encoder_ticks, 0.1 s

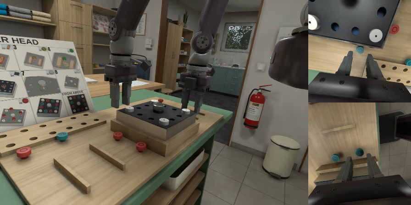R joints -29 31 45 92 -1 12 -60, 358 -23 75, 0 0 -100, -100 0 0, 38. L joints -5 52 25 68 2 35 4, 533 147 87, 0 -2 -100, -1 100 -2, 37. Torso joints 850. Base. Camera 121 534 262, 56 -78 -28, -79 -60 9
1715,2399,2555,3094,2040,2187,1368,38,1994,2637,2338,2817,2066,2448,2094,37,850,0,0,2048

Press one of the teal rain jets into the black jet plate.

1716,2398,2556,3095,2049,2185,1358,38,1995,2657,2340,2804,2058,2434,2099,37,850,0,0,2048
